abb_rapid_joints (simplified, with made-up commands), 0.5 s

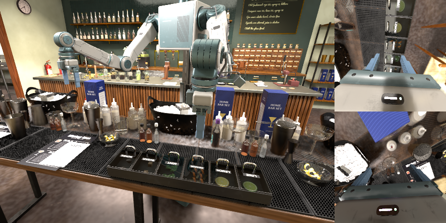R joints 47 0 67 0 -114 0, 724 -239 234, 0 0 -100, 0 100 0, 110. L joints 48 23 53 16 -106 -80, 697 488 188, -7 -3 -100, 91 41 -7, 60. Torso joints 851. Camera 1121 686 407, -75 -57 -35, -61 79 1
T_ROB_R: MoveAbsJ [47.0,0.0,67.3,-0.1,-114.2,-0.1], v10, fine, tool0;
T_ROB_R: g_MoveTo 110.0;
T_ROB_L: MoveAbsJ [47.7,23.1,52.6,16.3,-106.1,-79.8], v10, fine, tool0;
T_ROB_L: g_MoveTo 59.6;
Set_torso [851.2];

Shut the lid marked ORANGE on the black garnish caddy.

Stop;
